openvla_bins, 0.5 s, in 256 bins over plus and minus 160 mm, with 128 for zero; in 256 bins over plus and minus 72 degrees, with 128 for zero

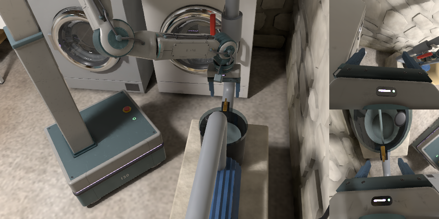R 223 -61 1130, 17 69 70, -96 -5 28, 80. L 150 -632 1367, 80 60 3, -26 39 -88, 110. Camera 1453, -13 -69 -72

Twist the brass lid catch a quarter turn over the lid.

80 96 82 124 144 112 185 128 128 128 128 128 128 255
